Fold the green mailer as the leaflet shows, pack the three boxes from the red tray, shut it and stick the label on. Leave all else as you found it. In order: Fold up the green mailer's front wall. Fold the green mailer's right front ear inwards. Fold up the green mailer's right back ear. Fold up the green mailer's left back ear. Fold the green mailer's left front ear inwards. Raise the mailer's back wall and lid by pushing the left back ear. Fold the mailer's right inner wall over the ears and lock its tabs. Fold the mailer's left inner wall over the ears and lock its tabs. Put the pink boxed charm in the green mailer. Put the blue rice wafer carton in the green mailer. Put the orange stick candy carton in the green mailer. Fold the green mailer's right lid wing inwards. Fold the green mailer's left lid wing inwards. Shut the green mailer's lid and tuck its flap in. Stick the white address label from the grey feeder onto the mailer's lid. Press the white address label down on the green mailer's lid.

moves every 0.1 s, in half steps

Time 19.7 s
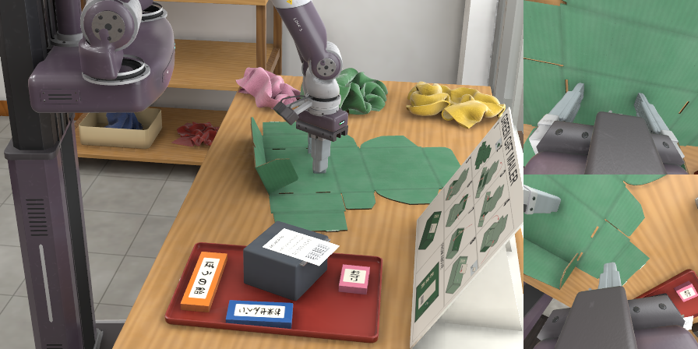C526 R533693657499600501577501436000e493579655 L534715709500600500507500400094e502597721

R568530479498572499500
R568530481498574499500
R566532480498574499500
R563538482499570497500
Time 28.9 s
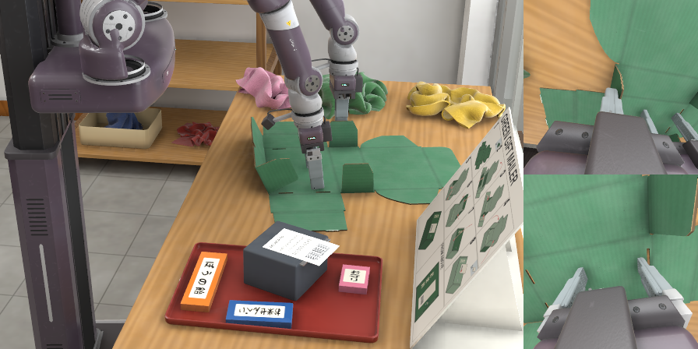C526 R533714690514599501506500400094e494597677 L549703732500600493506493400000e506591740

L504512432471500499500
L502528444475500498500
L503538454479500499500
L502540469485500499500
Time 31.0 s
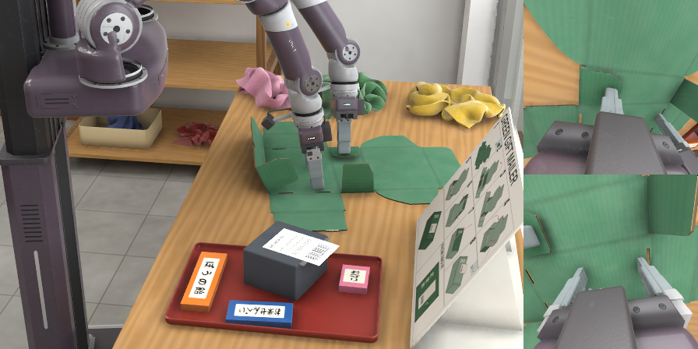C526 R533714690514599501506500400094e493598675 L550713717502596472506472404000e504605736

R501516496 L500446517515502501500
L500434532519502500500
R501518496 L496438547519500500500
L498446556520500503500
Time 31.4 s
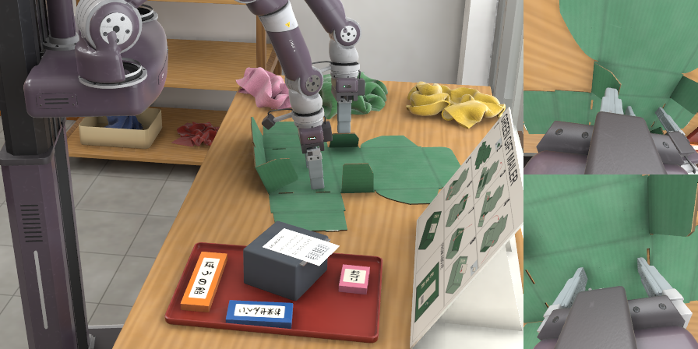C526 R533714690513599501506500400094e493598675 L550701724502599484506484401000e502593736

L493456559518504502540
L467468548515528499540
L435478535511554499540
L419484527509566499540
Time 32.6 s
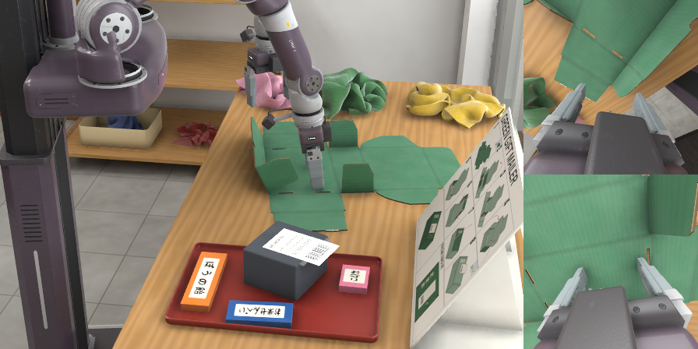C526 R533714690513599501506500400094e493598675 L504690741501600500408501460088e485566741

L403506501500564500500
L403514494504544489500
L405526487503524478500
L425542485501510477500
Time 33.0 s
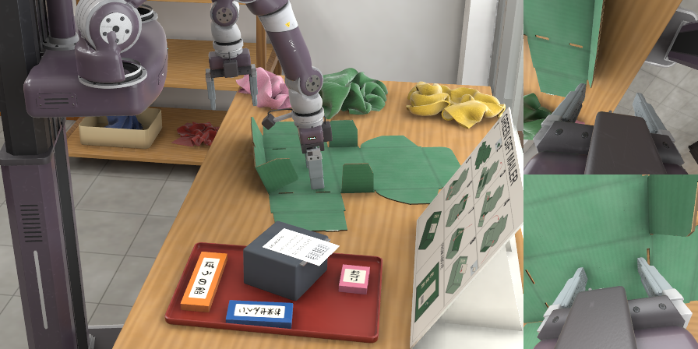C526 R533714690513599501506500400094e493598675 L483694740510600501401510493088e480567739

L454556486501502479500
L492570493500500487500
L518572498
L521554501
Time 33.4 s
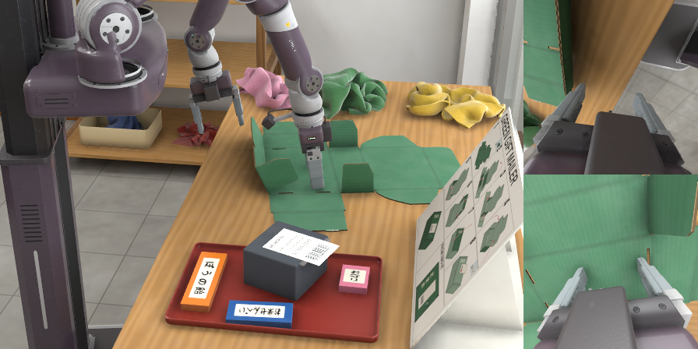C526 R533714690513599501506500400094e493598675 L478708738519598501402519495088e486584735

L515530501
L509512499
L504504499
hold
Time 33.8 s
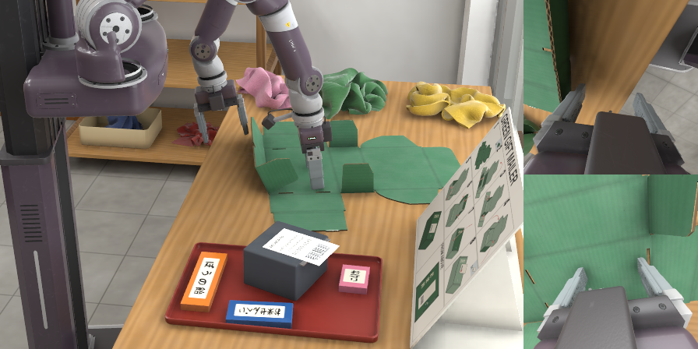C526 R533714690513599501506500400094e493598675 L480712738519598501402519495088e487588735

hold
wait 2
L503500499
L505502498
hold
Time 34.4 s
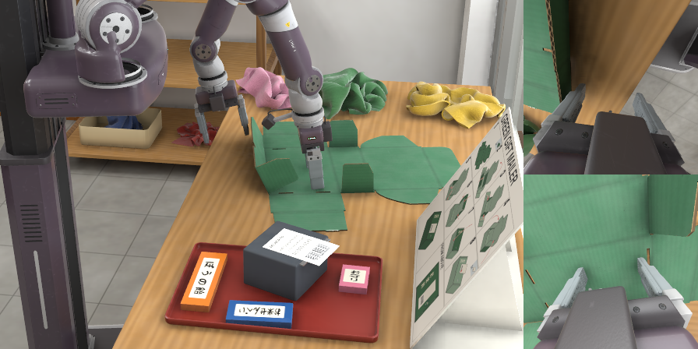C526 R533714690513599501506500400094e493598675 L481712738519598501402519495088e488589735

hold
hold
L534500499
L566500499
L571498501
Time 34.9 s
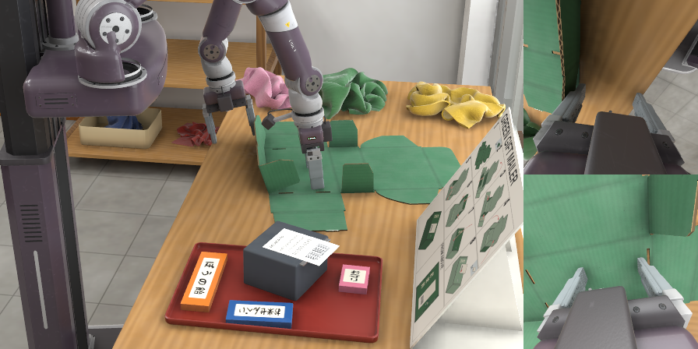C526 R533714690513599501506500400094e493598675 L485712738519598501402519495088e489587736

L562498498
L556500483499500504500
L551500467499500508500
L535498453499500515500
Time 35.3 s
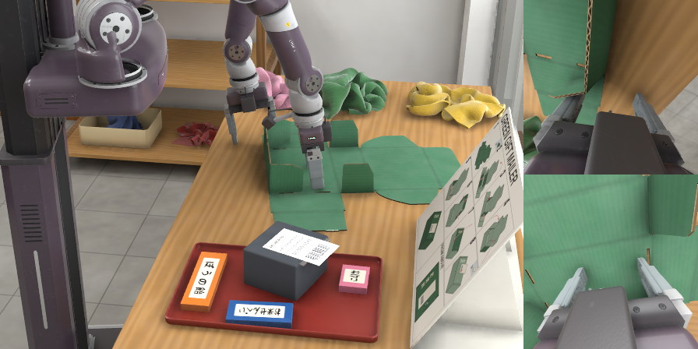C526 R533714690513599501506500400093e493598675 L498712736517599501402517495088e490586734

L512498445500500519500
L495496446500500519500
L488494449500500519462
L504494457
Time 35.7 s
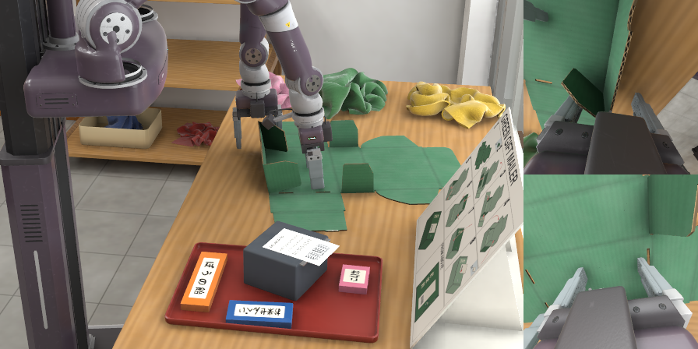C526 R533714690513599501506500400093e493598675 L500712724502600500400502494068e492585725

L526496462
L538496464499500502460
L527496476
L514496490
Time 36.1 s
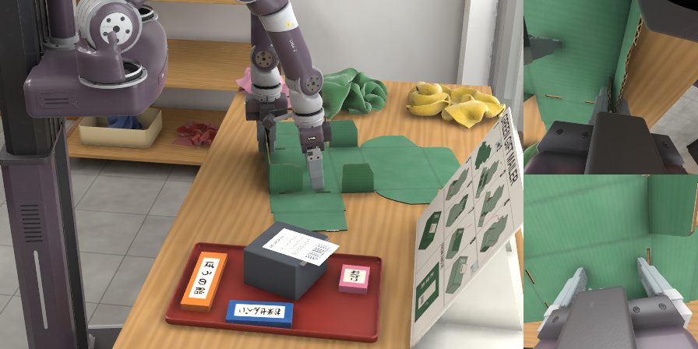C526 R533714690513599501506500400093e493598675 L505711718499600500400499494015e495585721

hold
hold
L506482494501502498536
L506462494
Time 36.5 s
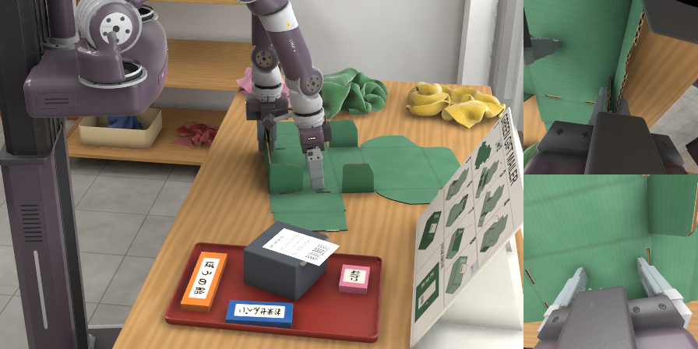C526 R533714690513599501506500400093e493598675 L505710717500600500400500494029e495584720

L503428499
L511404506500500500540
L540418524500500500540
L574450542500500500514
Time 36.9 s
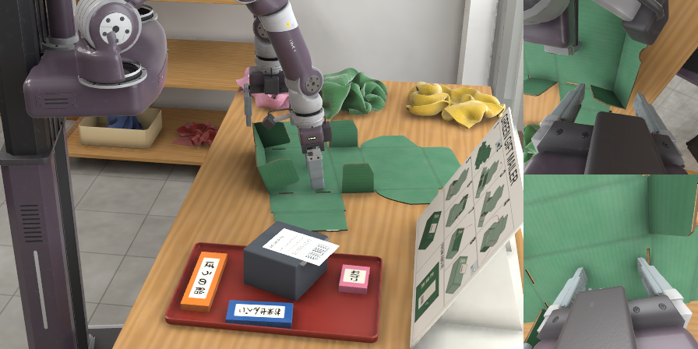C526 R533714690513599501506500400093e493598675 L509693719501600500400501494090e490569724

L600474549
L609488546501498503500
L617500534501500504500
L621508522501500504500
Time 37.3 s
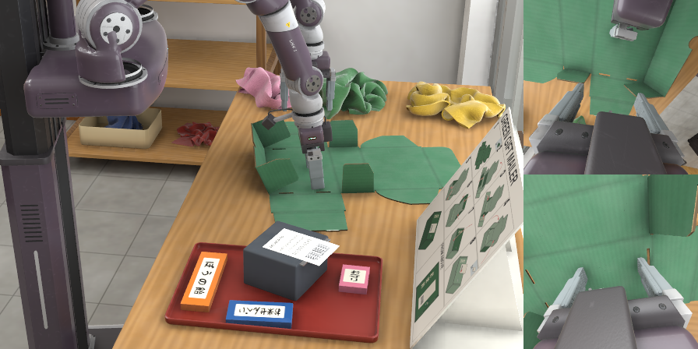C526 R533714690513599501506500400093e493598675 L531690728498600499400498494094e495574733

L611520515501500504500
L594534511501500504500
L555560506
L516578501
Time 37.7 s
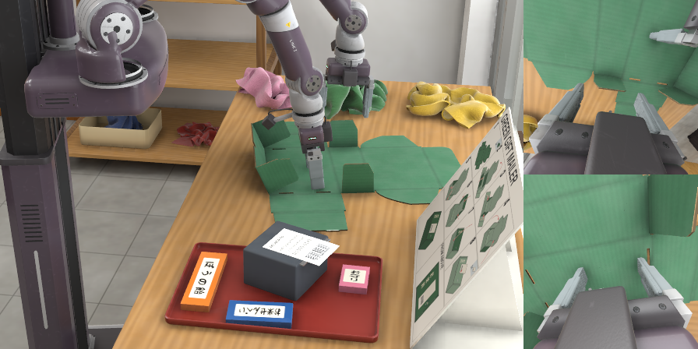C526 R533714690513599501506500400093e493598675 L550697731494600499400494494094e504592735

L498564499
L496538499
L498520499
L500508500
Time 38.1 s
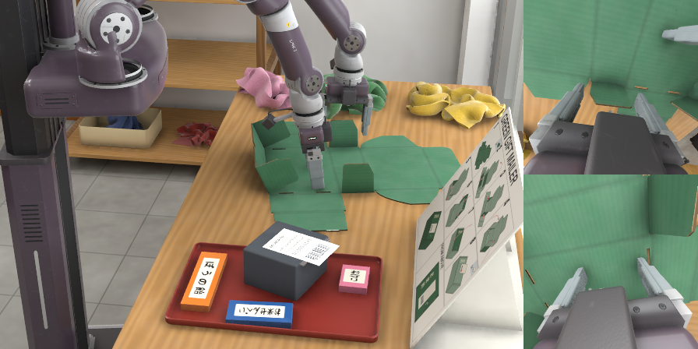C526 R533714690513599501506500400093e493598675 L550707731495600500400495494094e505600735

hold
hold
L490500499
L482498498
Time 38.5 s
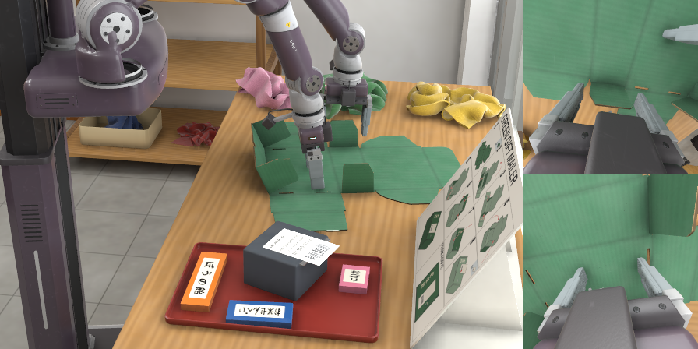C526 R533714690513599501506500400093e493598675 L549707731495600500400495494094e505599735

L480488497
L482480498
L475470498500500506500
L467464497501500511500
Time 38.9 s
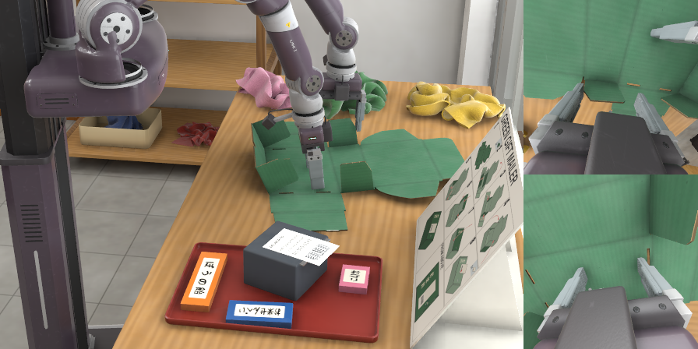C526 R533714690513599501506500400093e493598675 L545703731495600499400495494094e503593735

L454464497500500513500
L444468498499500515500
L437476498499500515500
L435486499501500515500
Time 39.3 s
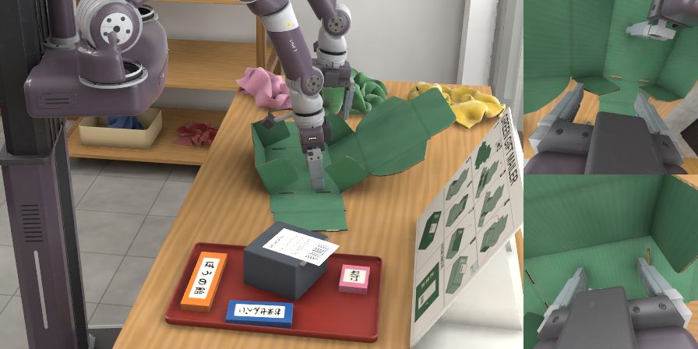C526 R533714690513599501506500400093e493598675 L536695730489599499401489494094e500583735

L437496498501500515500
L439504498499500515500
L446514498
L456520500
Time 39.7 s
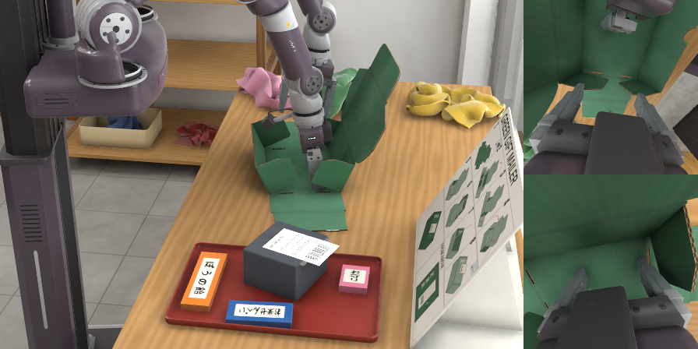C526 R533714690513599501506500400093e493598675 L526693730484599499402484494094e498578734

L473518499
L487514500
hold
hold
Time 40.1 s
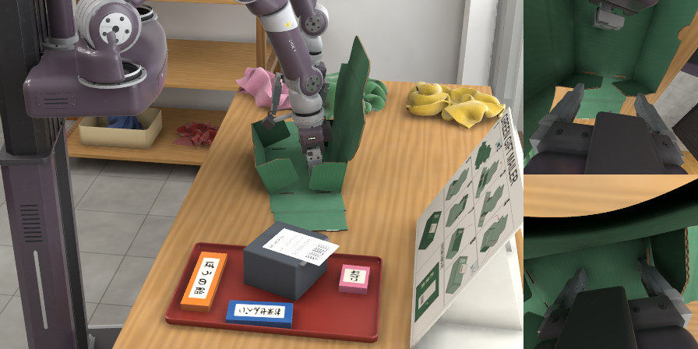C526 R533714690513599501506500400093e493598675 L522695729483599499402483494094e497578734

L490518499501500498500
L482524498501500492496
L490524499500500494500
L503518499501500496485
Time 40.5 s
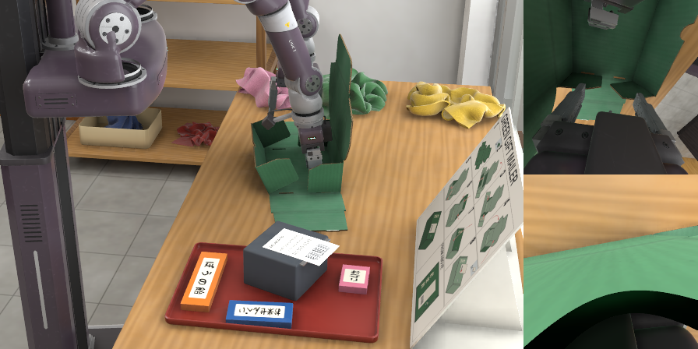C526 R533714690514599501506500400093e493598675 L520696729489599499401489494090e496577733

L509520499501500496500
L511520499500502494481
L511522499499500489500
L511516499499500489479
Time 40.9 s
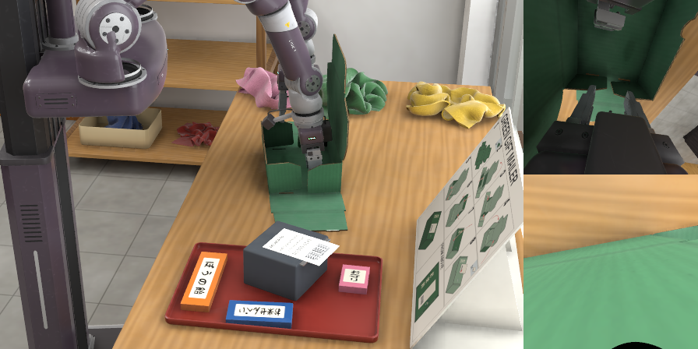C526 R533714690514599501506500400093e493598675 L522698729496600499400496494054e496577733

L506522500501500492500
R497510497500500500460 L500520500501500496500
R487468494499500504460 L500520500501500498500
R474418485499500510460
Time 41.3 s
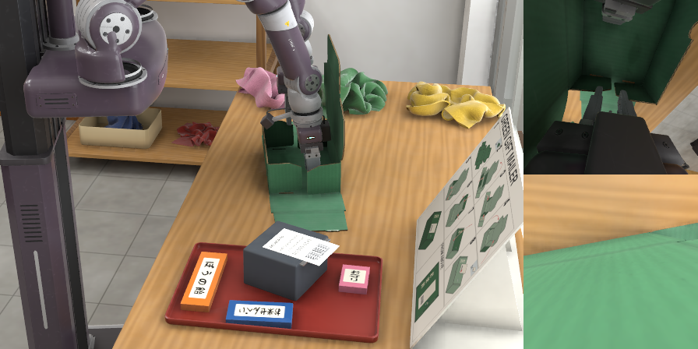C526 R532714689513599501506500400076e492595674 L523699729501600500400501494030e496577733

R473392468500502513460
R472400446500502517460
R482426422499500515476
R493456403499500510500
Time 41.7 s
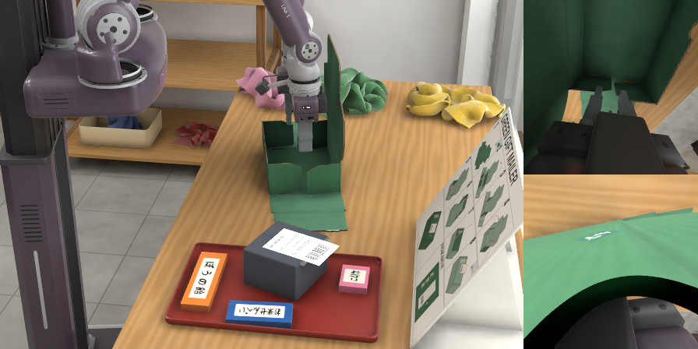C526 R526691678503600501506500400000e488577666 L523699729501600500400501494030e496577733

R501484386499500508500
R508504378
R510522377
R510536379
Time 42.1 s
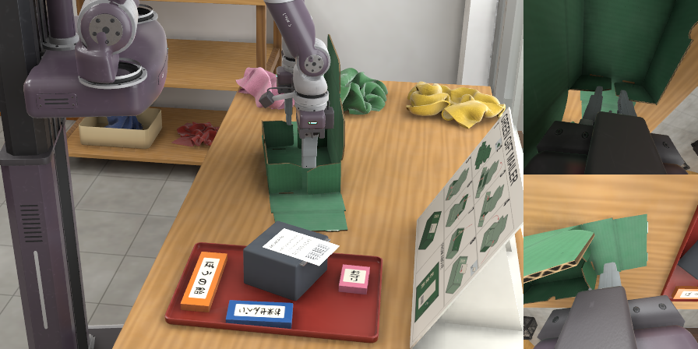C526 R528692653500600501506501400000e490576651 L523699729501600500400501494030e496577733

R508548384
R507558393
R504576419
R503588448
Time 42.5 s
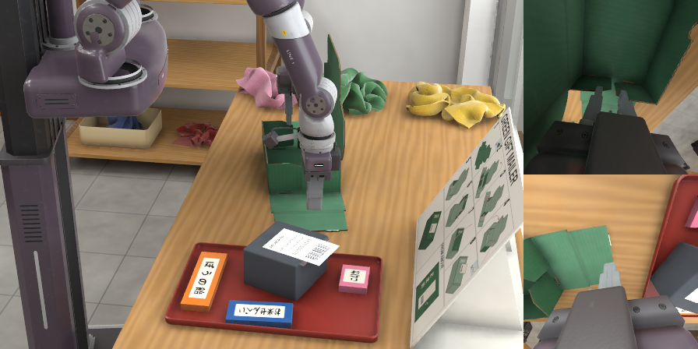C526 R529704631499600501506501400000e495587637 L523699729501600500400501494031e496577733

R500566475
R501536492
R503520499
R500518500
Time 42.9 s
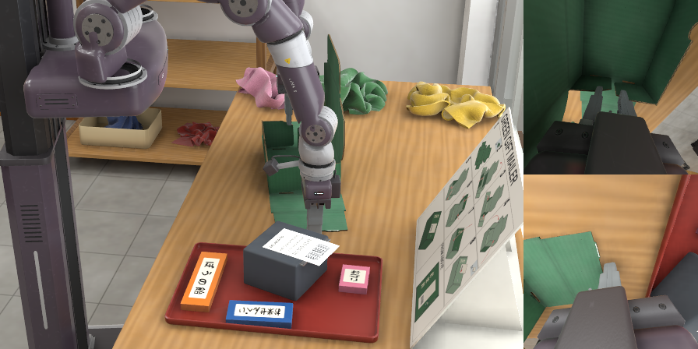C526 R529715628499600500506500400000e498596634 L523699729501600500400501494030e496577733

R499510502
R499508502
hold
hold
R500506513
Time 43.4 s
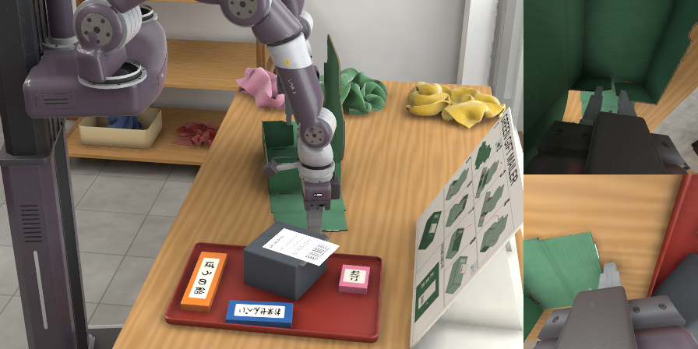C526 R529715628500600500506500400000e498597634 L523699729501600500400501494031e496577732

R499504521
R499504521
R500500513
R499492510
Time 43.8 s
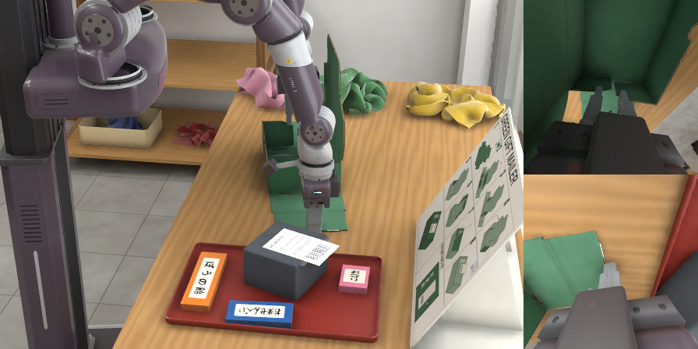C526 R529715630500600499506499400000e498596636 L523699729501600500400501494031e496577732

R500478513
R500460517508500501500
R499448521515500501500
R498444525521500501500
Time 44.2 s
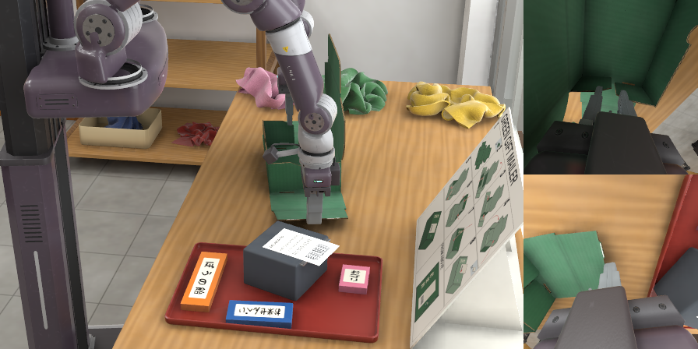C526 R529708632500600504506504400000e496590636 L524699729502600500400502494031e496577733

R498446531525500502500
R498458537523500501500
R498476537516500501500
R501502498500500500500
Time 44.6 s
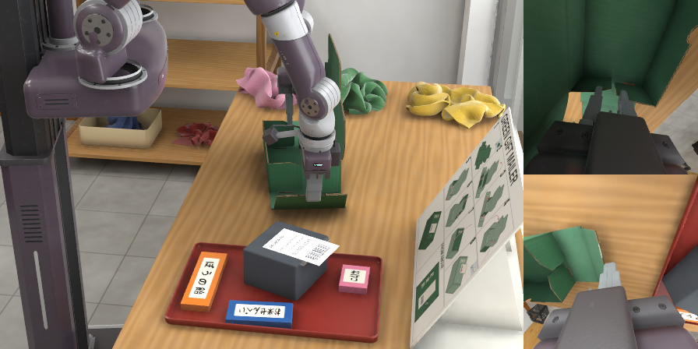C526 R529699638499598518506518402000e493584635 L524699729502600500400502494031e496577733

R502524456483500500500
R502542446475500500500
R502550456475500500500
R502548475484500499500 L494518504
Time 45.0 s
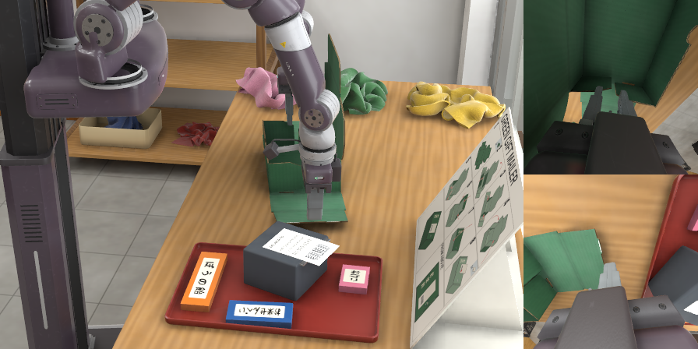C526 R529707628499600503506504400000e496590634 L524699729502600500400502494031e496577733

R501542492
R497524501
R499506502498500499500
hold
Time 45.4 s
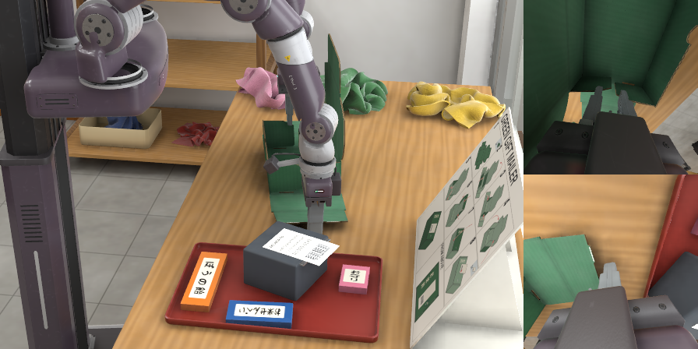C526 R530713627500600501506501400000e497594634 L524699729502600500400502494031e496577733

hold
R498504512 L495518509
R498502525 L494518513
R498474535508502501500 L495520515
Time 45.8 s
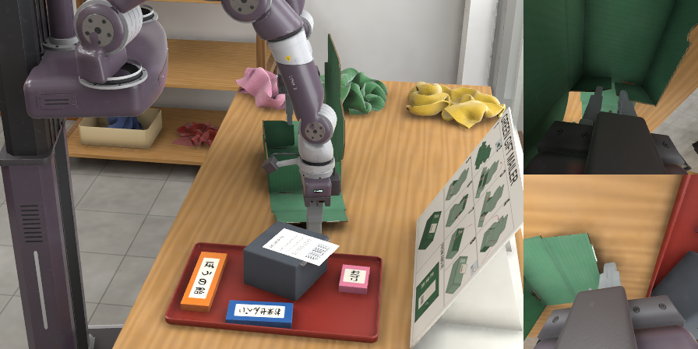C526 R529713629500600500506500400000e498595635 L523699729502600500400502494031e496577733

R498442542521502501500 L495520515
R498432550535500502500
R498440556546500503500
R500450561546500501500
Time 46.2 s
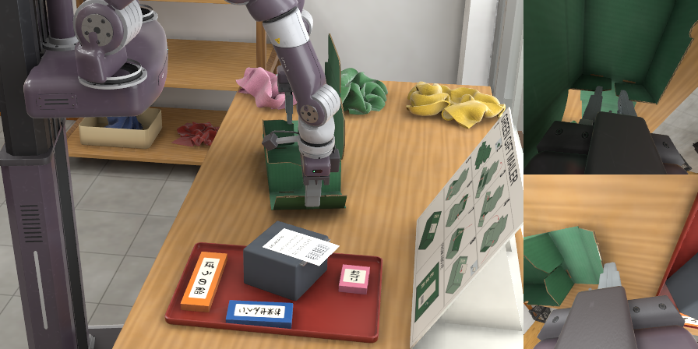C526 R528701639498597523505523403000e494586634 L523699731502600500400502494031e496577734

R500458563542500502520
R501470559535500502500
R500484551532500500540
R501496540532500500535
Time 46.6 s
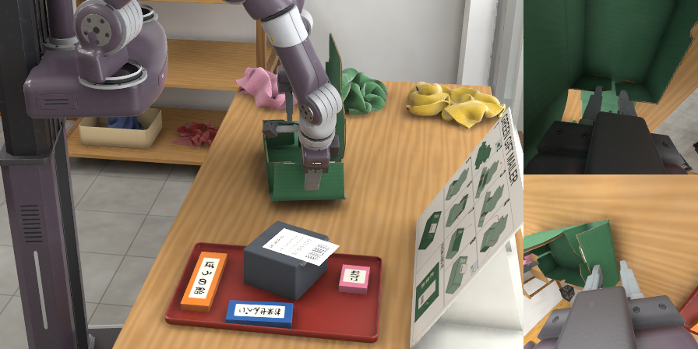C526 R528695651497588547505547412040e493586632 L524699731502600500400502494031e496577734

R499506534529500501540
R500512532525500502531
R498516531521500501500
R499510521
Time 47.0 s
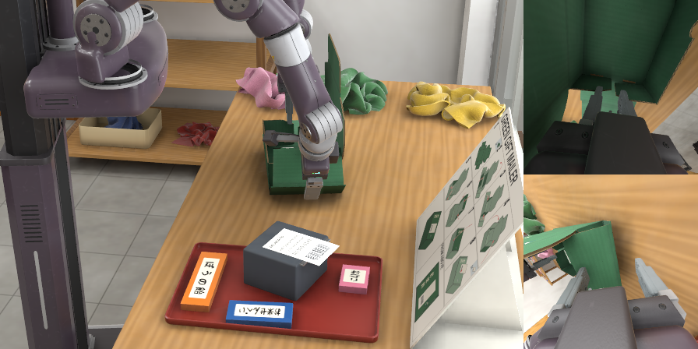C526 R528697657496577563505563423086e495594630 L523699731502600500400502494031e496577734

hold
R499500504
hold
R498502506500500500500
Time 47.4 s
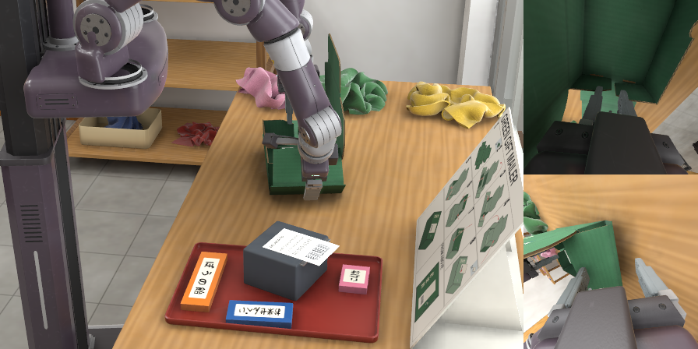C526 R528697658496577564505564424086e495594630 L523699731502600500400502494031e496577734

R498510518504500501500 L497518503
R498518535506500500490
R499512546504500499500 L499518502
R498502550500500500484
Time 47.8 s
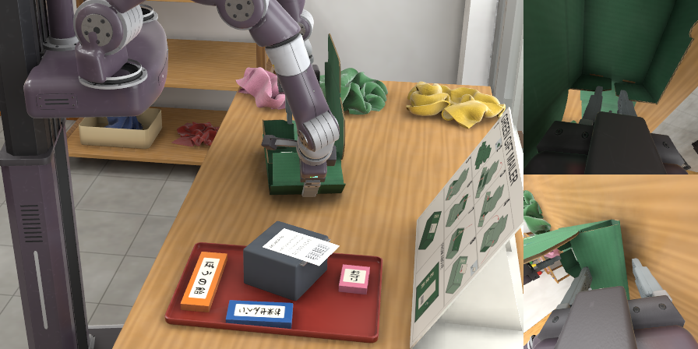C526 R527700664496574567504567426075e496597633 L523699731501600500400501494031e496577734

R498494550487500500500
R497494546477500499500
R498496544475500500500
R499500540475500500500
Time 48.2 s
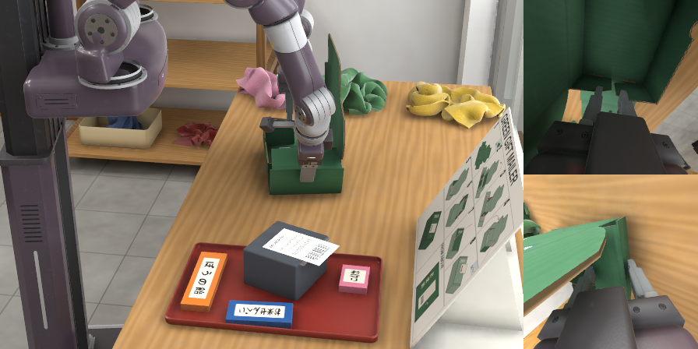C526 R526699673497583556505556418060e495591643 L523699731501600500400501494031e496577734

R500510525464500500500
R500518513452500498495
R501526503452500498500
R501532498456500500493
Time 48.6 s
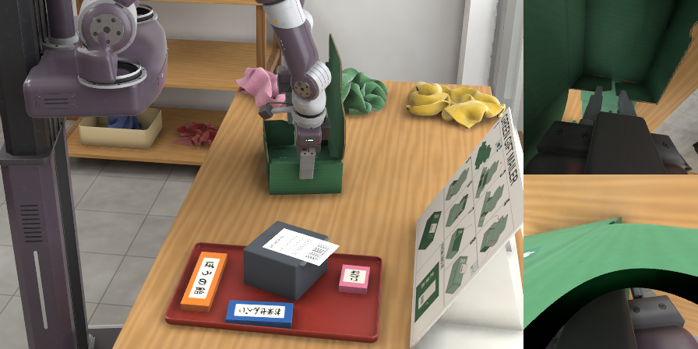C526 R526702677498597525505525403050e495585656 L524699731502600500400502494030e496577734

R502542494458500498500
R503544492463498498492
R504530489475498498500
R503522484485500499486
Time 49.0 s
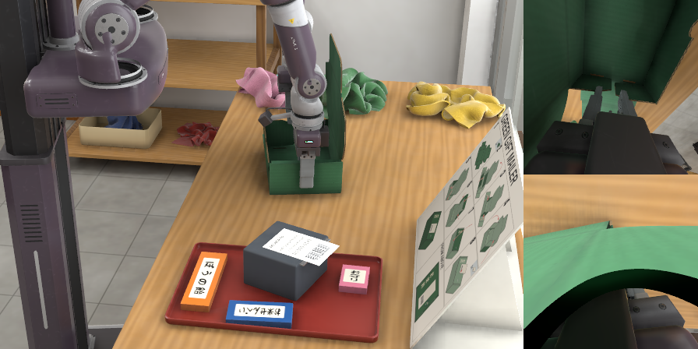C526 R526709675500600503506503400042e499589666 L524699731502600500400502494031e496577734

R502512482
R501506485498500499487
R501502492498500499500
hold
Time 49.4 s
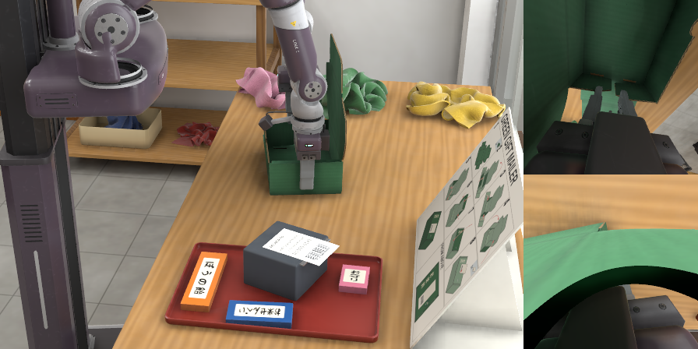C526 R527710673500600501506501400017e500590665 L524699731502600500400502494032e496577734

hold
R495502496499500504516
R474498495498500525500
R451494494497500546509
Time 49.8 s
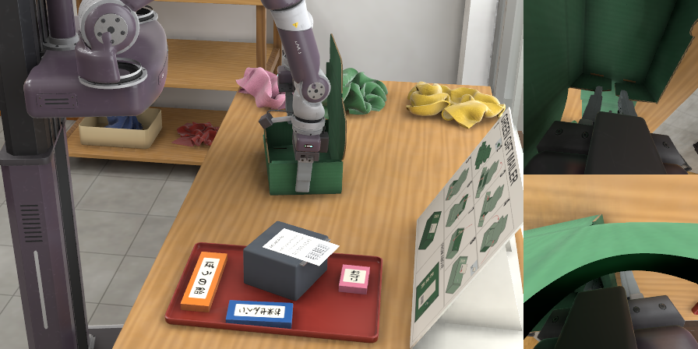C526 R523710672488599500506501400033e500590665 L524699731502600500400502494032e496577734

R440494496497500558500
R439500498496500560500
R460502499497500539500
hold
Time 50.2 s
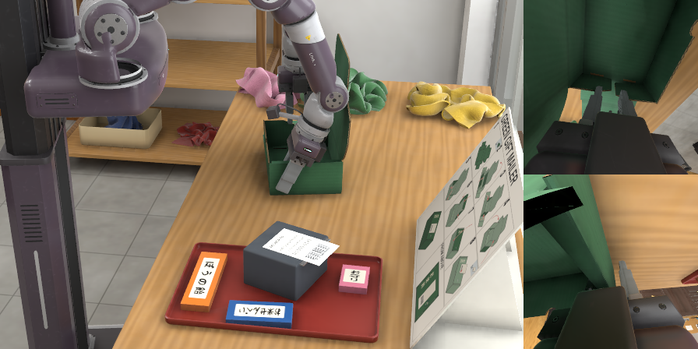C526 R513710671457590497506500400031e504598665 L524699731502600500400502494031e496577734

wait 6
R500502500
hold
hold
hold
R501500498500500500469
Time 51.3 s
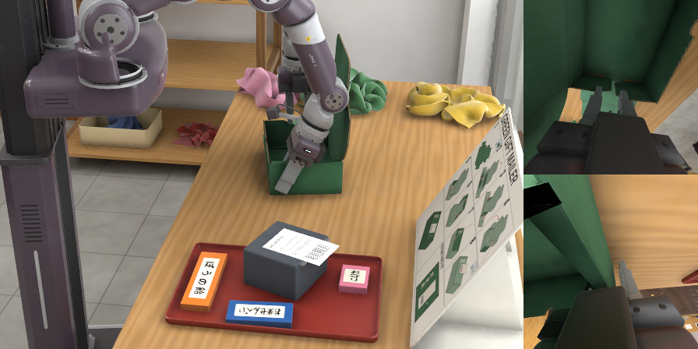C526 R513710671457590497506500400031e505599665 L524699731502600500400502494031e496577734

hold
hold
hold
hold
hold
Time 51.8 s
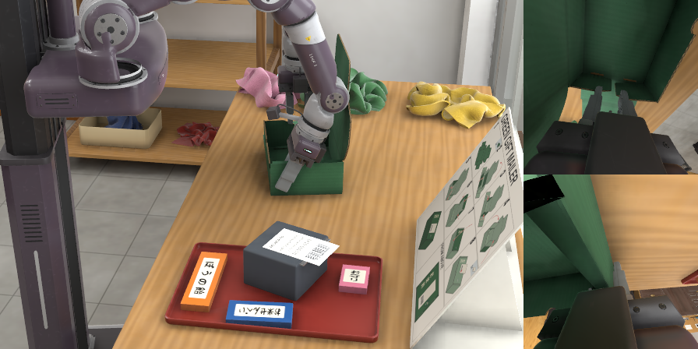C526 R513710671457590498506500400013e505599664 L524699731502600500400502494032e496577734

R500510500499500502508
R500518500
R500522500
R498526499499502502508
